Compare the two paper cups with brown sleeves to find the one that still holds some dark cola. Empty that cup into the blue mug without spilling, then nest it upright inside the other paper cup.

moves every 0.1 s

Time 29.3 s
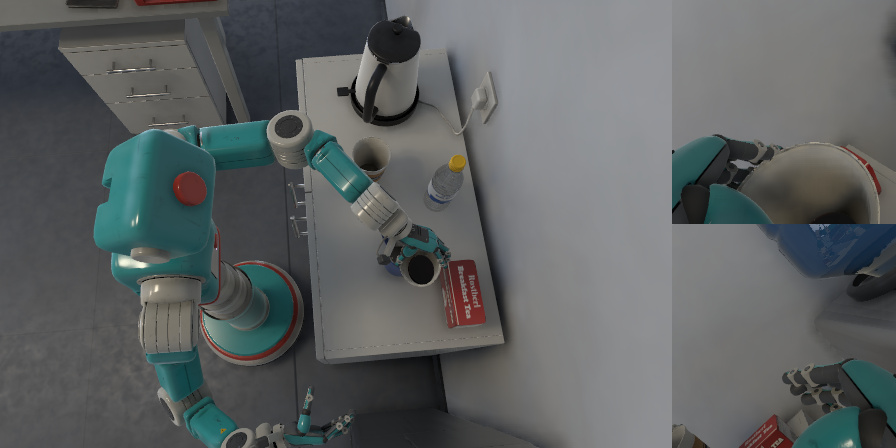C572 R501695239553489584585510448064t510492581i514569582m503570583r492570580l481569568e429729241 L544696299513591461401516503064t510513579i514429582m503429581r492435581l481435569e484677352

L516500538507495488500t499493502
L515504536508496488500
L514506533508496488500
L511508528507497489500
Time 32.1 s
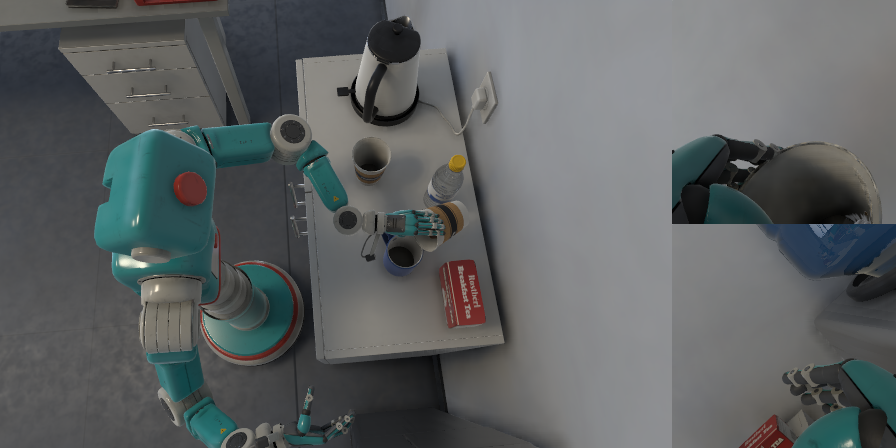C572 R501695239553489584585510448064t510492581i514569582m503570583r492570580l481569568e430729241 L550715318583555507445580523064t510514579i514430582m503429581r492436581l481435569e480699362

L496501500505500493500
L496501499504500493500
L496501499504500493500
L496500499504500494500
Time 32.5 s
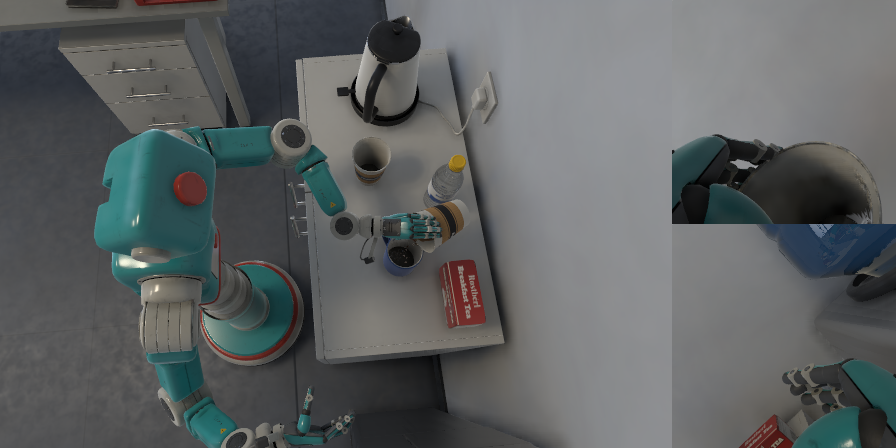C572 R501695239553489584585510448064t510492581i514569582m503570583r492570580l481569568e430729241 L549716318588546511453584528064t510514579i514430582m503429581r492436581l481435569e479701362

L496500499504500494500e501500496
L496500499505500493500t500484504i499519501m500505502r500500499l501504502
L496499499505500493500t500482504
L496499499504500494500
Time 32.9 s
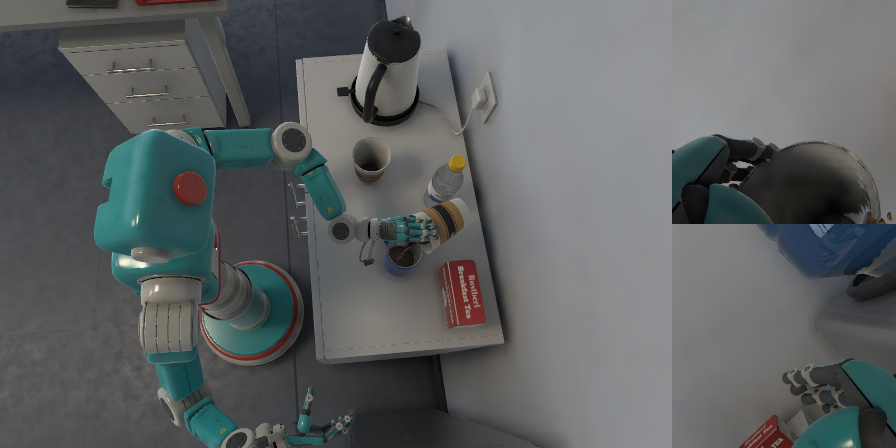C572 R501695239553489584585510448064t510492581i514569582m503570583r492570580l481569568e430729241 L548716317592536513461586534064t510513579i514434582m503433582r491435580l482437570e479702360

L496500499504500494500t500485503i500516500m500503501r500502500l500504502
L496500499504500493500t500488503i500515501l500504501
L495499499505500493500t499491502i500514501m500502500l500501500
L495499500505500494500t499493502i500512501m500501500l500501500
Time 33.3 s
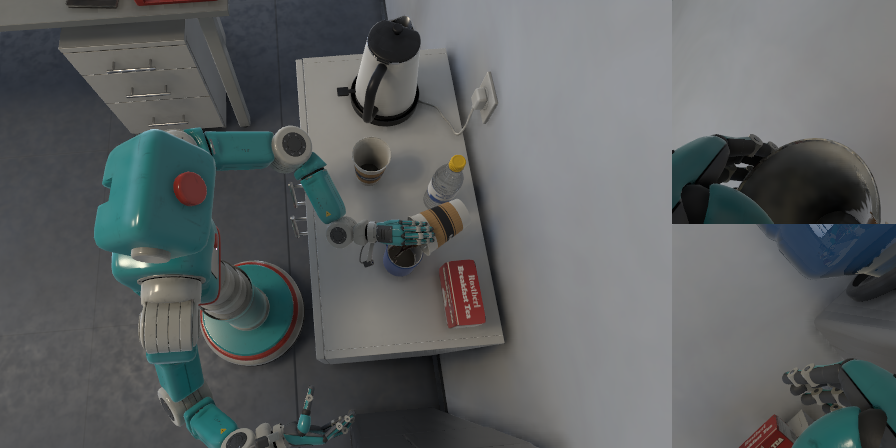C572 R501695239553489584585510448064t510492581i514569582m503570583r492570580l481569568e430729241 L547715316595527515470587539064t511513579i514434581m503434583r491435580l482441572e479703359

L496500500504500494500t499494501l500501500
L496500499504500493500t499495501i499511501l500502501
L496499498504500493500
L496499498504500494500
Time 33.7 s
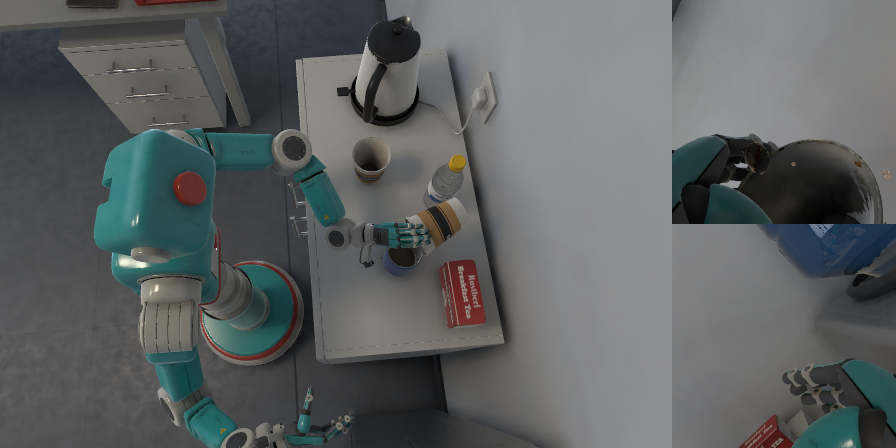C572 R501695239553489584585510448064t510492581i514569582m503570583r492570580l481569568e430729241 L546715315597516517478587545064t512514579i514434581m503434583r491435580l481441572e479704358

L495500499505500494500t498495501l501500500
L494500499505500493500i500510501
L494499498505500492500
L492498496506500491500t499495502i500509501
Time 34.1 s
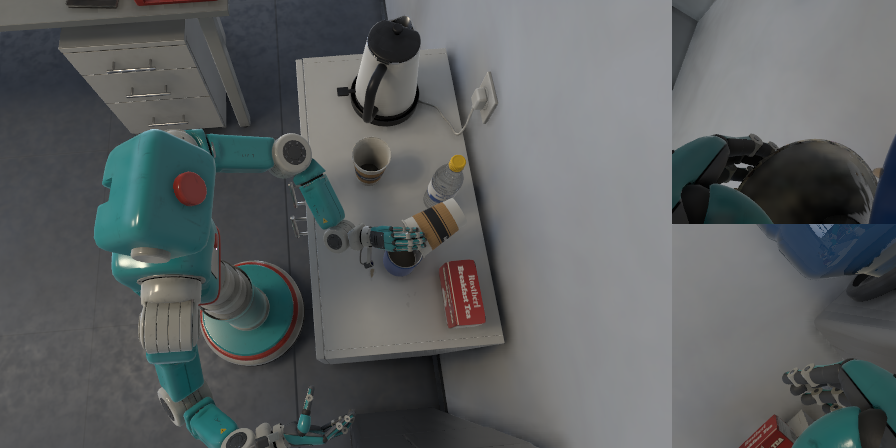C572 R501695239553489584585510448064t510492581i514569582m503570583r492570580l481569568e430729241 L544715314598505517487585551064t511515578i515435581m503434583r491436580l482440572e479706357

L490498494507500490500
L488499494508500489500i499509501l500501500
L488499494508500488500m500499500
L489499494507500489500t498495502i499506502m500496500r500498500l500498499
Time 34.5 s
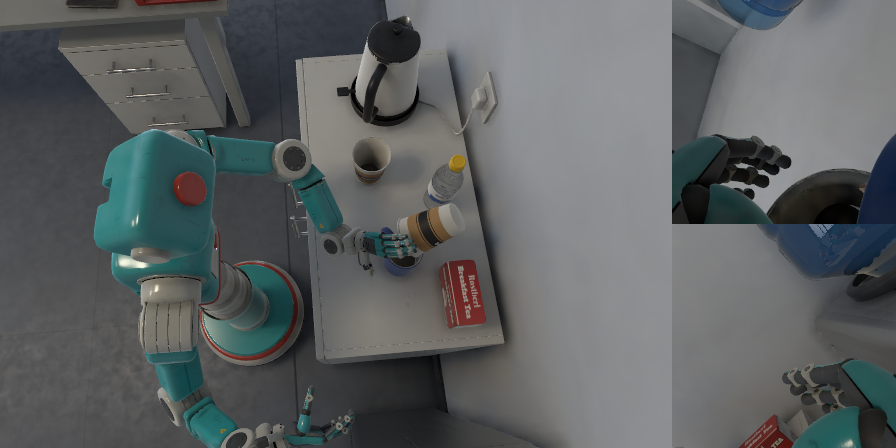C572 R501695239553489584585510448064t510492581i514569582m503570583r492570580l481569568e430729241 L540714311598487517500580560063t511511580i514442582m503434583r491436580l482441572e478707355

L490499495507500490500t499498501i500488499m500495499r500494500l500490496
L492499497505500492500i500487499l500490496
L495500498503500495500m500498500r500495499
L497500499l500497498
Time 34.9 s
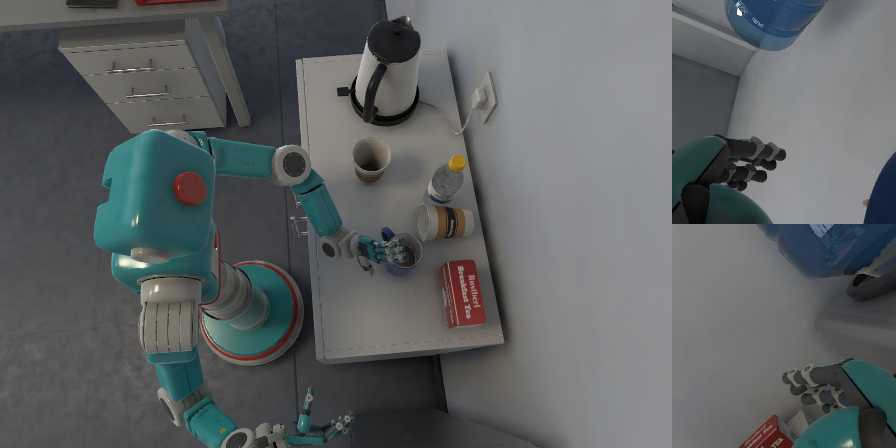C572 R501695239553489584585510448064t510492581i514569582m503570583r492570580l481569568e430729241 L537714309595475516509575566064t510509581i514430582m503429582r491430580l482432568e478708353

Li500499500
Ll500499499
hold
hold
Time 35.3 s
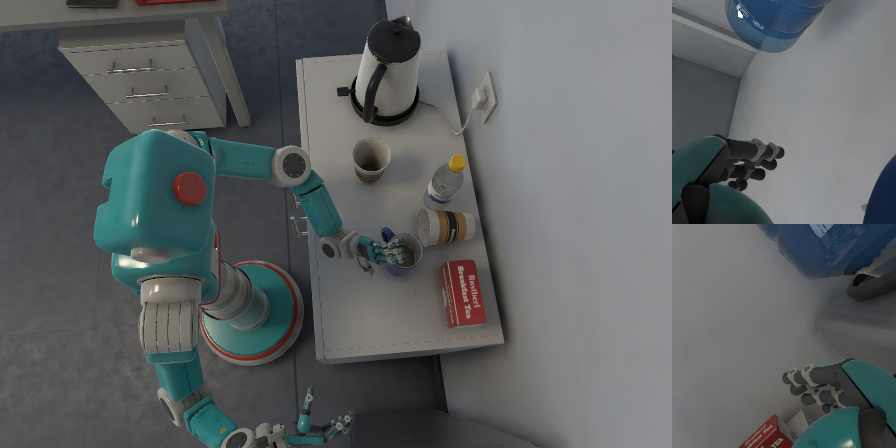C572 R501695239553489584585510448064t510492581i514569582m503570583r492570580l481569568e430729241 L537714309595474516509574566064t510509581i514429582m503429582r491429579l482433568e478708353

hold
hold
hold
hold
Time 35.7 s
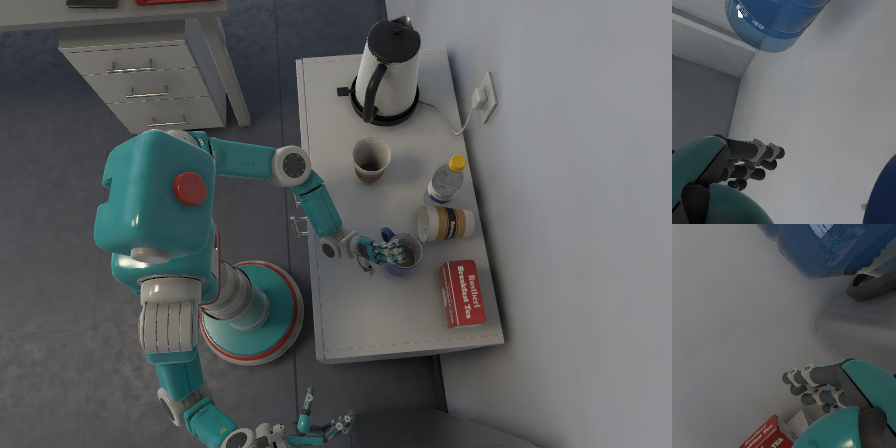C572 R501695239553489584585510448064t510492581i514569582m503570583r492570580l481569568e430729241 L537714309595474516509574566064t510509581i514429582m503429582r491429579l482432568e478708353

hold
L499499501
hold
hold
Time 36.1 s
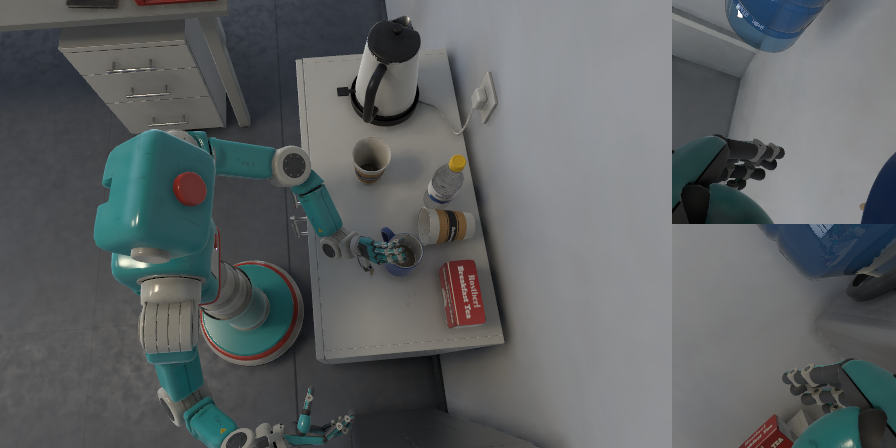C572 R501695239553489584585510448064t510492581i514569582m503570583r492570580l481569568e430729241 L537714309595474516509574566064t510509581i514429582m503429582r491429579l482431568e478708353

hold
L499494502498499501500e502494500
L499488503495499504500t500495501i500505501m500507500r500504501l500505503
L498484505491498506500t500488501i500513501m500513500r500510501l500510505
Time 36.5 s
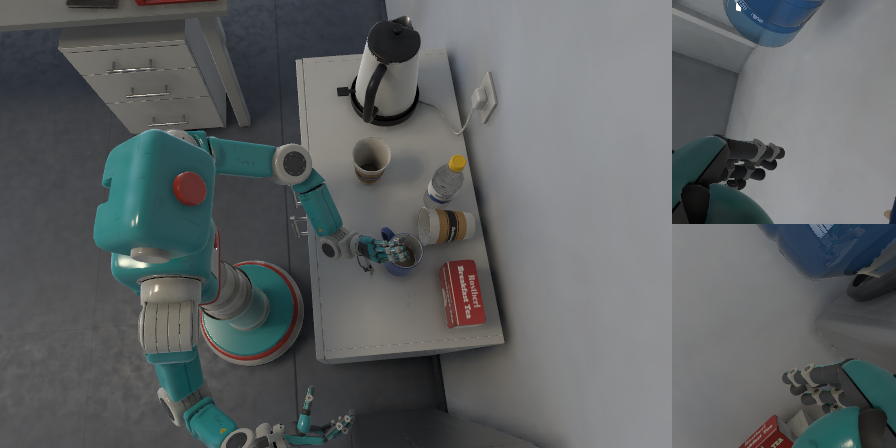C572 R501695239553489584585510448064t510492581i514569582m503570583r492570580l481569568e430729241 L538712310596478517507577564064t510508581i514430582m503430583r491430579l482432568e479706354

L499483506488498508500t500489501i500511501r500513501l500510504
L500487507486497510500t500486500i500511500m500512500r500513500l500511502
L501493508485497511500t500487500i500511500m500512500r500512500l500506501
L503498509485496511500t500497500i500501500m500501500r500506500l500503500
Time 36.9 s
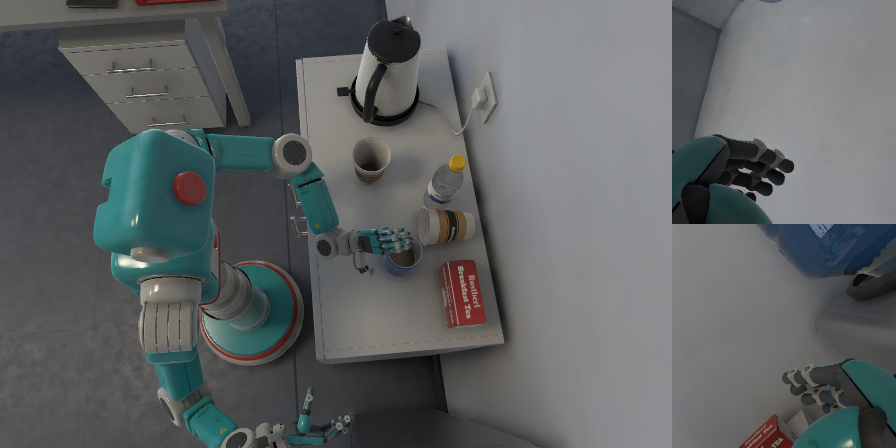C572 R501695239553489584585510448064t510492581i514569582m503570583r492570580l481569568e430729241 L538708313597496524492588548037t510493582i514445583m503446583r491445580l482445572e479705357

L505500510485496510500t500491500i500504500m500502500r500506500l500504500
L506501511485497510500t500498500i500503500m500502500r500504500l500505500
L507502512485497511500t500493499i500507499
L507502512485497511500t500499500i500504500m500504500
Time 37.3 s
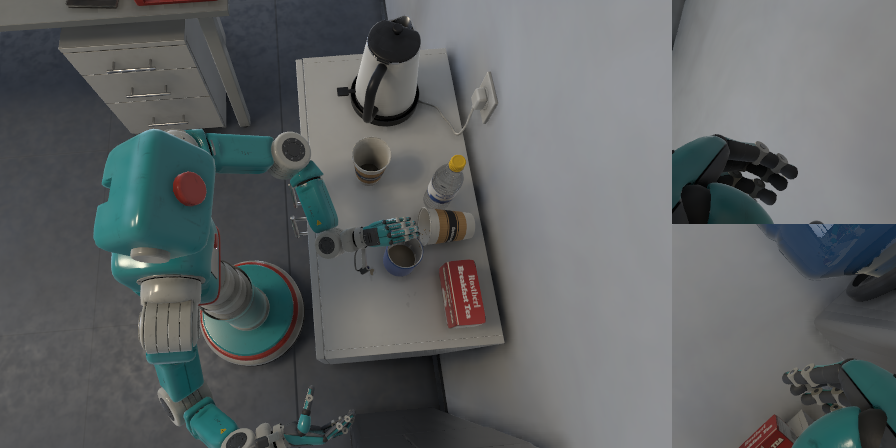C572 R501695239553489584585510448064t510492581i514569582m503570583r492570580l481569568e430729241 L541709317595517527476593527027t510487582i514450583m503449583r491451580l482450572e478706358

L507503513485497511500t500495500i500503500m500501500
L508504513485497511500t501489498i500505499m500503499e501497502
L508504513484497511500t500501500i500500499m500502500
L507505514484498511500i500499500m500501500
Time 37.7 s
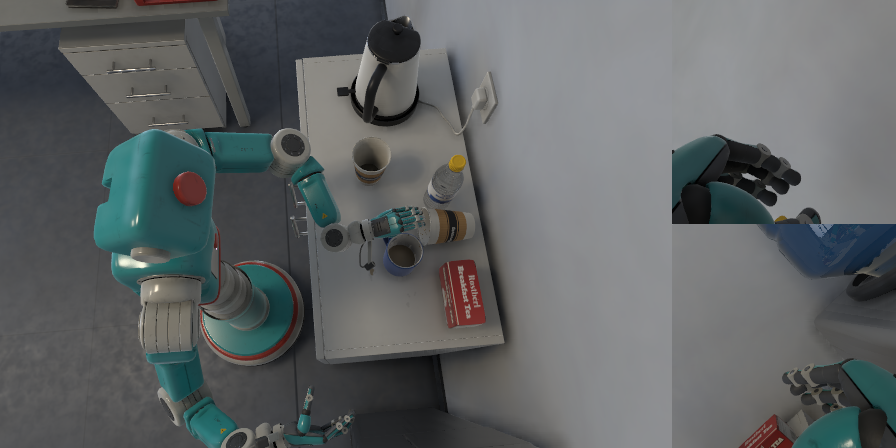C572 R501695239553489584585510448064t510492581i514569582m503570583r492570580l481569568e430729241 L545711322589539525459591504016t510479581i514455582m503452582r491452580l482450572e478705359

L506507515485498511500
L505509516485497511500
L504512517485497511500
L504515517485497511500
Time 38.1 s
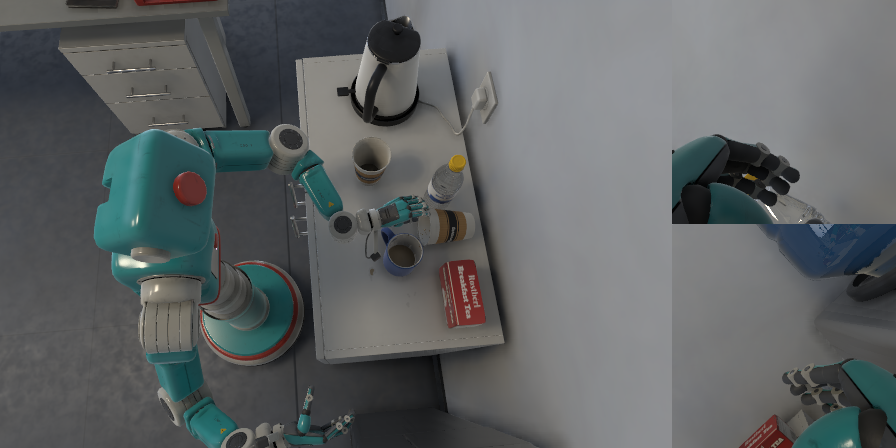C572 R501695239553489584585510448064t510492581i514569582m503570583r492570580l481569568e430729241 L548716328580558517445582483024t510486582i514452583m503452582r491452580l482450572e477706362

L505517516485497510500
L506518513486497510500
L506518509488497509500
L505516505491498507500
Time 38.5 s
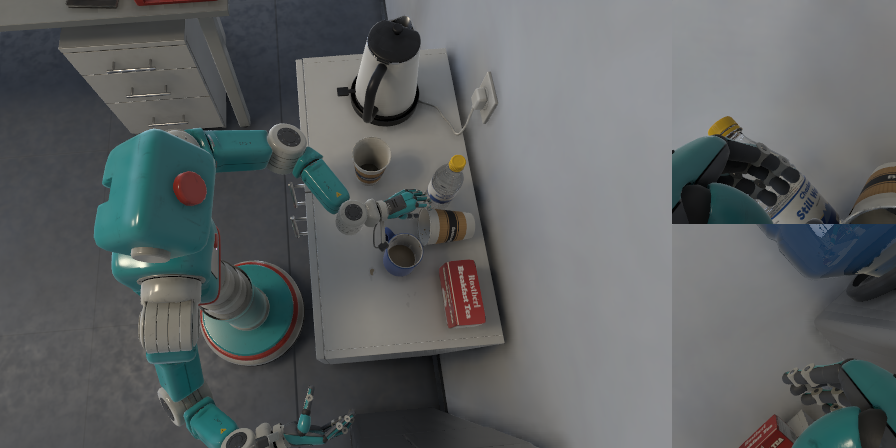C572 R501695239553489584585510448064t510492581i514569582m503570583r492570580l481569568e430729241 L551724333569572508435567465024t510486582i514452583m503452582r491452580l482450572e476708362

L504512502494499504500
L502506501497499502500
hold
L499499501
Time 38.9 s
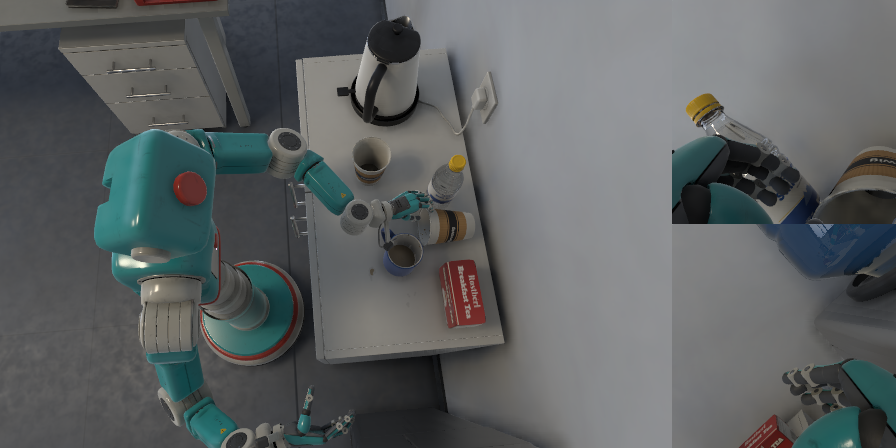C572 R501695239553489584585510448064t510492581i514569582m503570583r492570580l481569568e430729241 L552728333566575505432562461024t510486582i514452583m503452582r491452580l482450572e476708360

hold
L499500501
L500503502500501499500
L502507503500501498500
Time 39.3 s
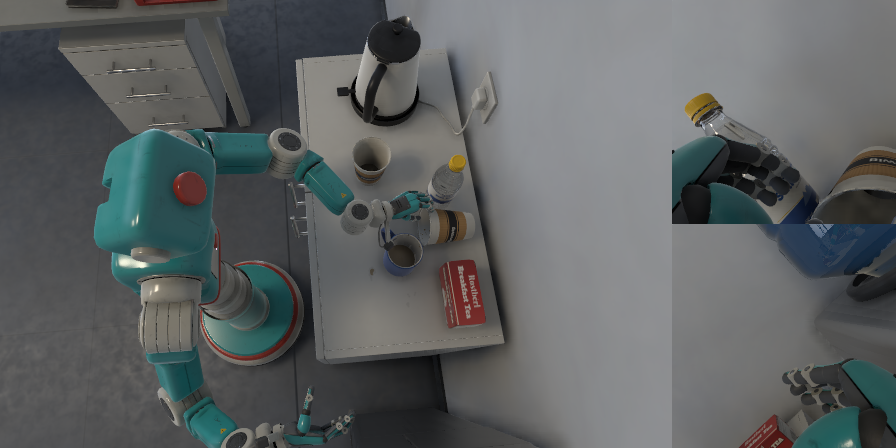C572 R501695239553489584585510448064t510492581i514569582m503570583r492570580l481569568e430729241 L553729333567574504432563461024t510486582i514452583m503452582r491452580l482450572e476708360

L504508503
L506508502
L508506502
L508504502
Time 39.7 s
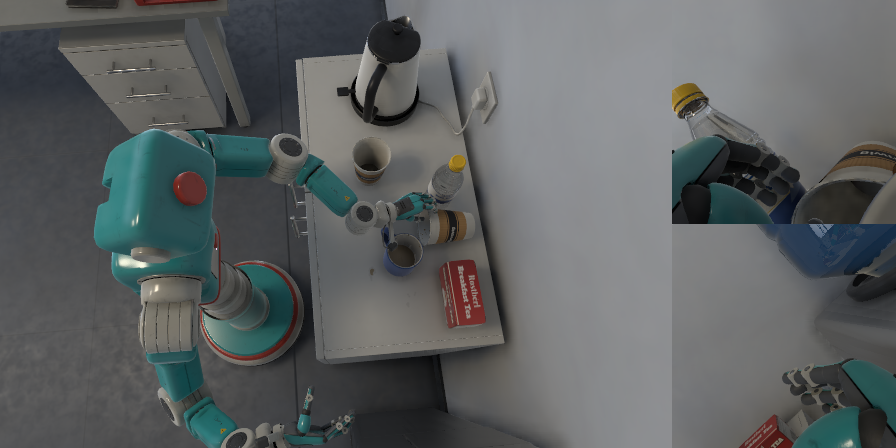C572 R501695239553489584585510448064t510492581i514569582m503570583r492570580l481569568e430729241 L556732334567574504433563461024t510486582i514452583m503452582r491452580l482450572e477709357

L508503502
L507502502
L504500501
hold
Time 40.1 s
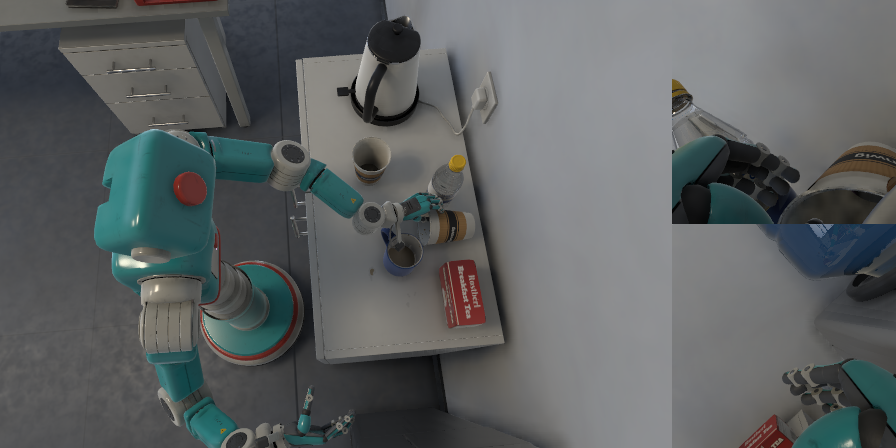C572 R501695239553489584585510448064t510492581i514569582m503570583r492570580l481569568e430729241 L559734334567574504433563461024t510486582i514452583m503452582r491452580l482450572e478708353

hold
hold
Lt500495500i500505500m500505500r500505500l500504500
hold
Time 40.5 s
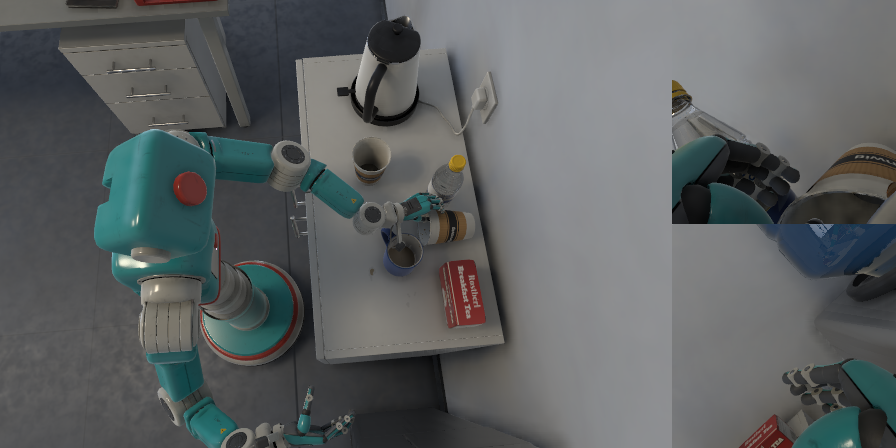C572 R501695239553489584585510448064t510492581i514569582m503570583r492570580l481569568e430729241 L559733334567574504433563461024t510486582i514453583m503452583r491452580l482451572e478708353

Li500505500r500505500l500504500
Lt500496500i500505500m500505500r500505500l500505500
Lt500497500i500505500m500505500r500505500l500506500
Lt500497500i500505500m500505500r500506500l500506500
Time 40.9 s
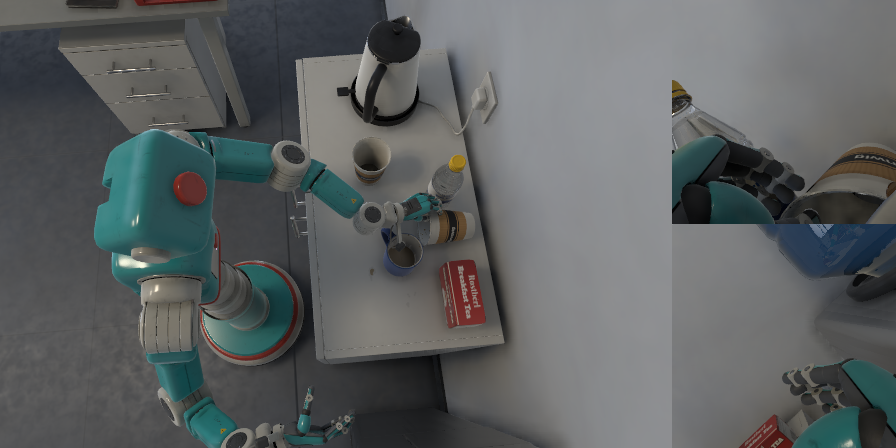C572 R501695239553489584585510448064t510492581i514569582m503570583r492570580l481569568e430729241 L559733334567574504433563461012t510481582i514459583m503458583r491458580l482456572e478708353

Lt500496500i500505500m500505500r500506500l500506500
Lt500496500i500505500m500505500r500506500l500506500
Lt500496500m500505500r500505500l500506500
Lt500499500i500503499m500501500r500505500l501505500
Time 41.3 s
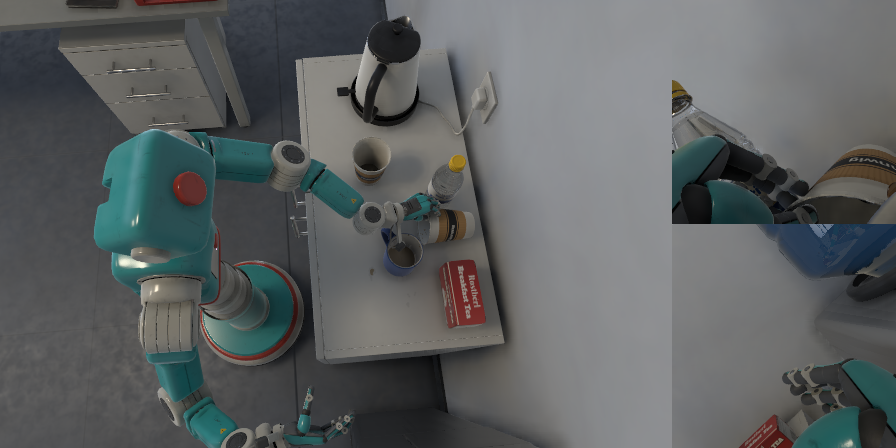C572 R501695239553489584585510448064t510492581i514569582m503570583r492570580l481569568e430729241 L559733334568574504433563461005t510478582i514463584m503464583r491466581l481465573e478708353

Lt501493498i499505498m500501499
Lt501487495i499508497m500502498
Lt502485494i499509496m500503498
Lt501487495r501501499
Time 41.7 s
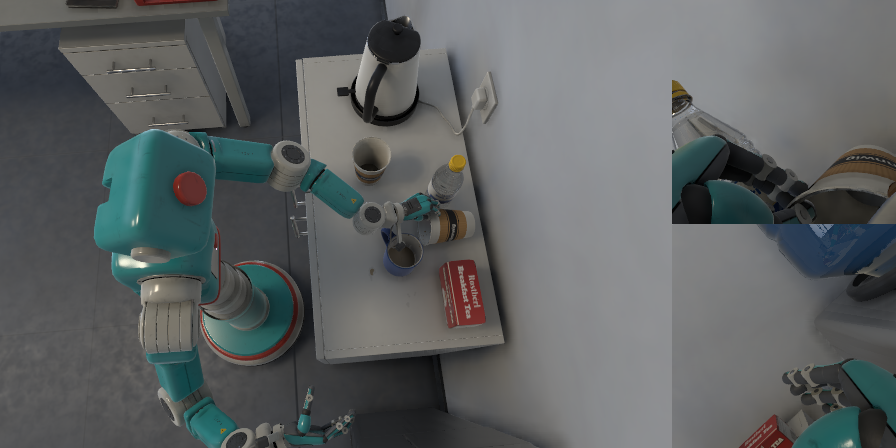C572 R501695239553489584585510448064t510492581i514569582m503570583r492570580l481569568e430729241 L559733334568574504433564461002t511475581i513463583m502464583r491469581l482468573e478708353

Li500511496m501505498r501504498l500501500
Lt500489496
Lr501502499
hold
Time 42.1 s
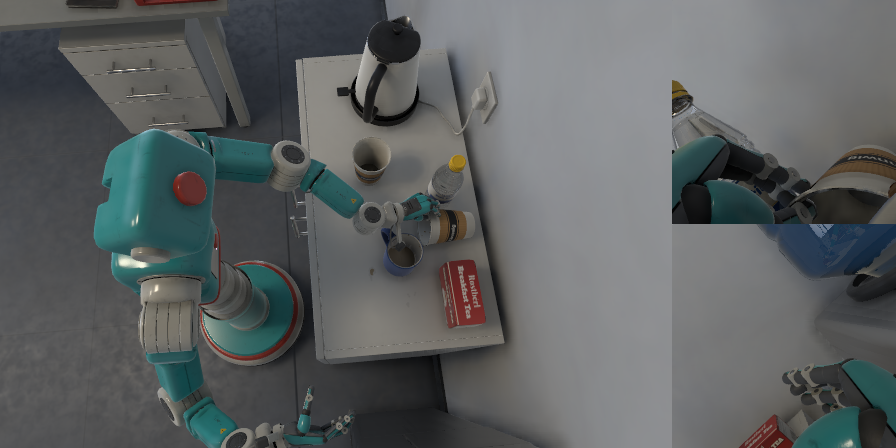C572 R501695239553489584585510448064t510492581i514569582m503570583r492570580l481569568e430729241 L559733334568573504433564461002t511476582i516464584m503464583r491470580l482469573e478708353

hold
hold
L498496501
L498491500500500501500
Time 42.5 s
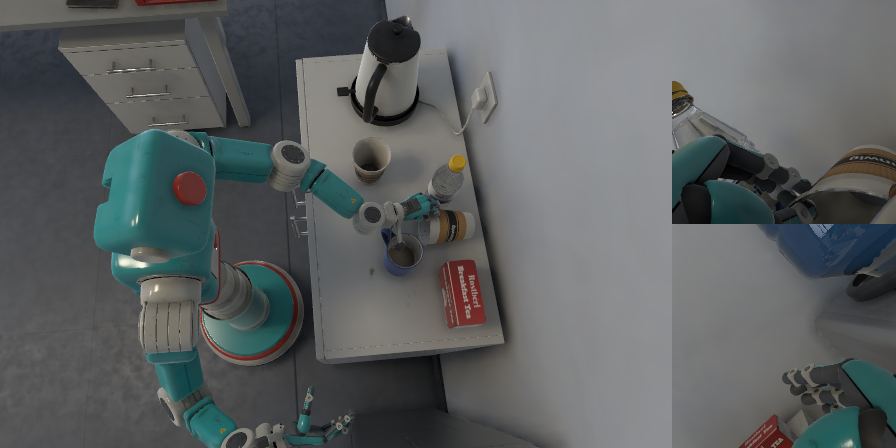C572 R501695239553489584585510448064t510492581i514569582m503570583r492570580l481569568e430729241 L559733334568573504433564461001t511476582i516464583m504465583r492470580l482469573e478708353

L499486500500500502500e504490503
L499482501500500503500t499488495m499502499r500501499
L499478501499500505500
L498474501499500507500
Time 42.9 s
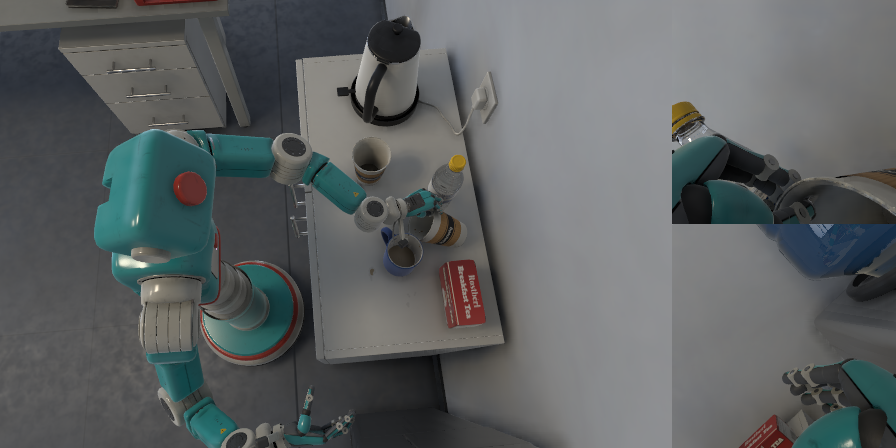C572 R501695239553489584585510448064t510492581i514569582m503570583r492570580l481569568e430729241 L560726334564577504430560461000t510475581i516466583m503466582r492469580l482469573e480704356

L498470500499500509500
L498469500499500512500
L498470501500500514500
L498472501500500514500
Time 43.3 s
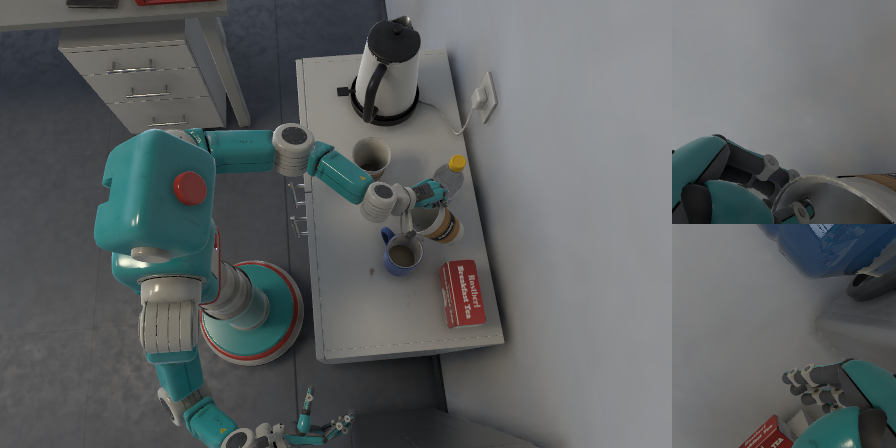C572 R501695239553489584585510448064t510492581i514569582m503570583r492570580l481569568e429729241 L559714334550586504421548461000t510474581i516466583m502466582r492468580l482469573e482696356

L497477501499500512500
L497482500499500511500
L497487501499500508500
L497491500499500505500
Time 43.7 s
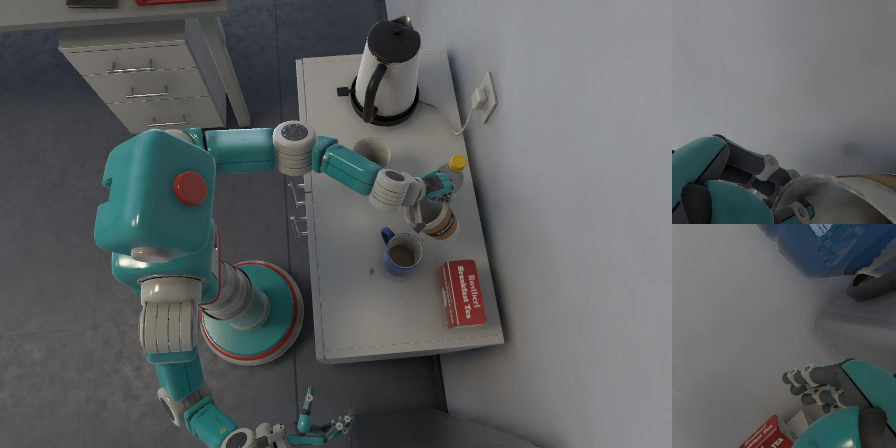C572 R501695239553489584585510448064t510492581i514569582m503570583r492570580l481569568e429729241 L558706334536593503415534460000t510474581i516466583m502466582r492468580l482469573e484689353

L498496501500500503500t501490496i497509495m501503498r501503498
hold
hold
Li501509496m500502499r499500500
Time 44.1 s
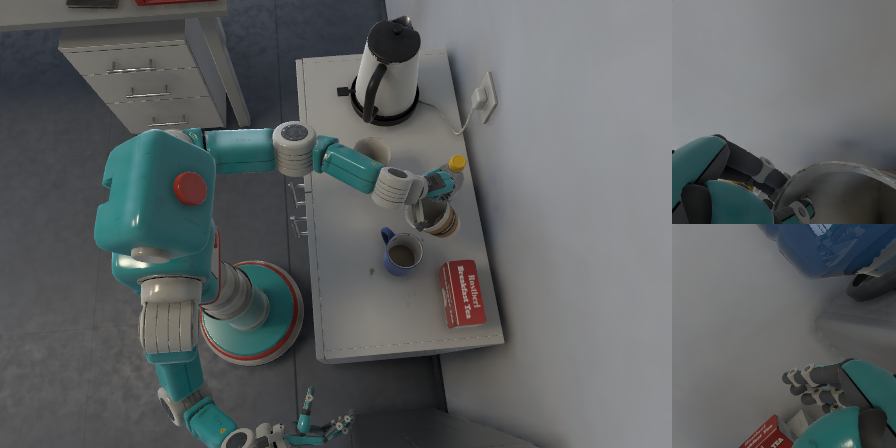C572 R501695239553489584585510448064t510492581i514569582m503570583r492570580l481569568e429729241 L558705333533594503414532461000t511474581i511465582m503466581r493470579l482469573e484688352

Lt500492497i502507497m500501500r499498501
Lt499494498i502506498m499500500
Lm500501500r500500501
L497500502r501502500
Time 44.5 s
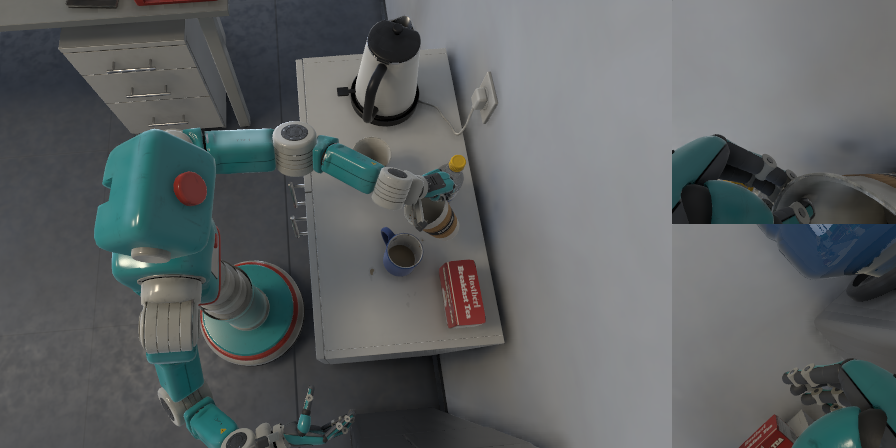C572 R501695239553489584585510448064t510492581i514569582m503570583r492570580l481569568e429729241 L558705333533594503414532461000t510475581i514465583m502465582r491468580l482469573e484688352

hold
hold
hold
L497496500501502501500
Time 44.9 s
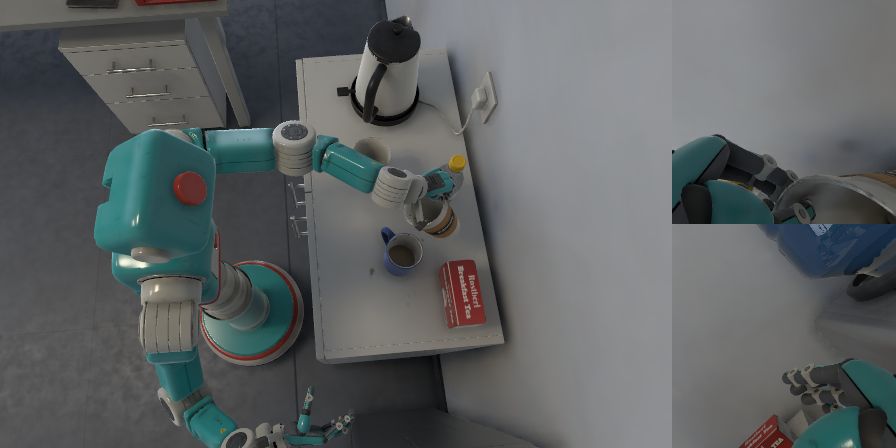C572 R501695239553489584585510448064t510492581i514569582m503570583r492570580l481569568e429729241 L558706334533594503414532460000t510475581i514465583m503466582r492468581l482469573e484688352

L496493500502505501500
L494491501503507502500
L492489502504509504500
L491486503505511505500
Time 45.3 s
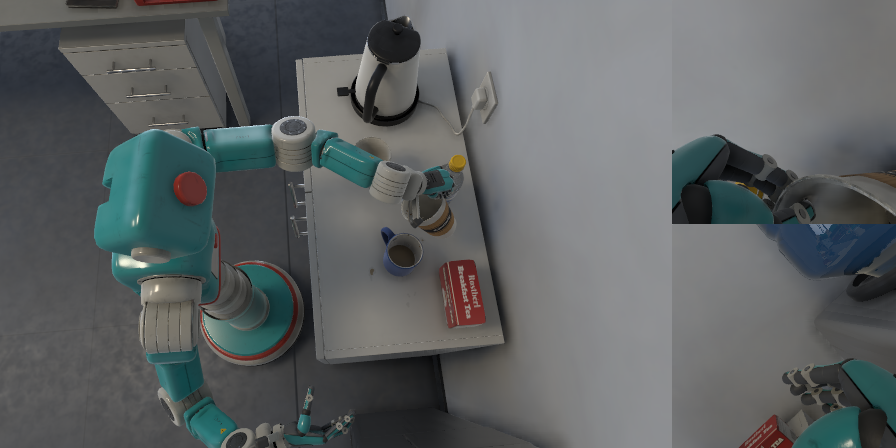C572 R501695239553489584585510448064t510492581i514569582m503570583r492570580l481569568e429729241 L557702334530595504409530471000t510475581i514465583m503466582r492468581l482469573e484686354

L490485502505513505500
L489486503506513506500
L489488503506513506500e498489507
L489491504506514506500
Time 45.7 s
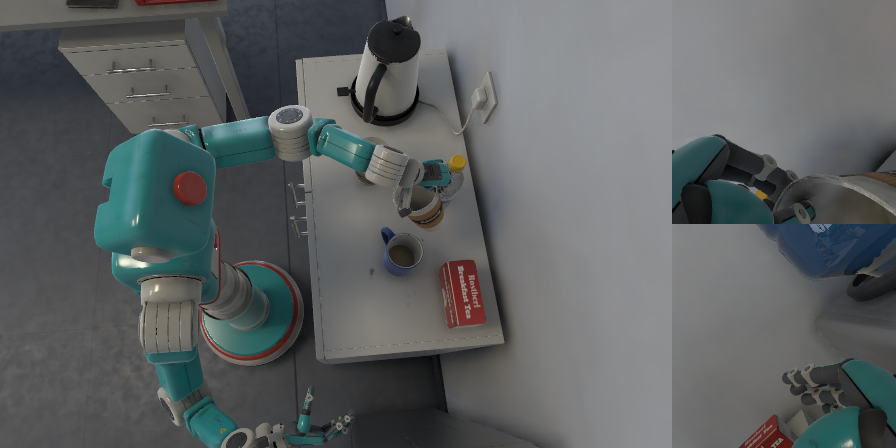C572 R501695239553489584585510448064t510492581i514569582m503570583r492570580l481569568e429729241 L553697335523597507403524491000t510475581i514465583m503466582r492469581l482469573e483682358

L488493505506514506500
L486495507506514506500
L486496509506514506500
L486496511506514506500
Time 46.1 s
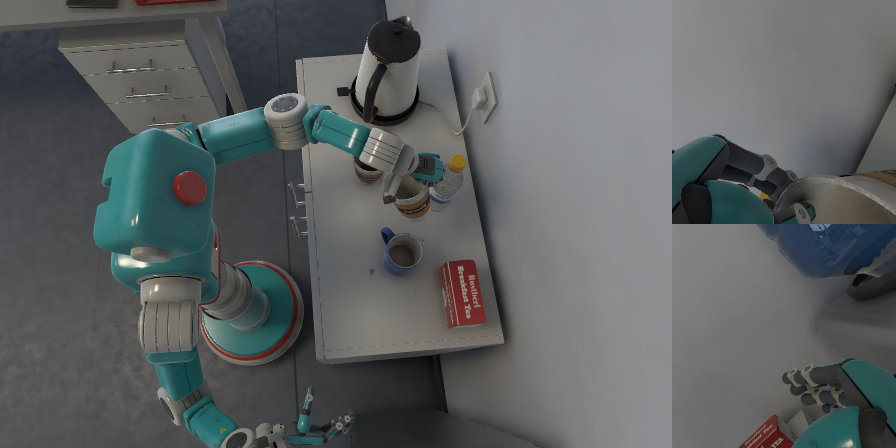C572 R501695239553489584585510448064t510492581i514569582m503570583r492570580l481569568e429729241 L548694337517598512402515513000t510475581i514465583m503466582r492469581l482469573e482681363

L485496513506514506500
L485497514507514505500
L485498515507514506500
L485498515506514506500
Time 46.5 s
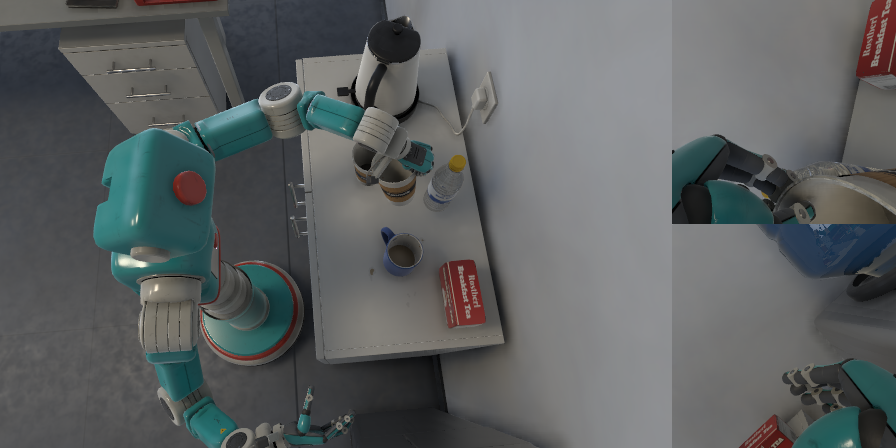C572 R501695239553489584585510448064t510492581i514569582m503570583r492570580l481569568e429729241 L542693343512597519406504535000t510475581i514465583m503466582r492469581l482469573e479680369

L486498516506514506500
L487499518506514506500
L487500519506514506500
L487501520506513506500
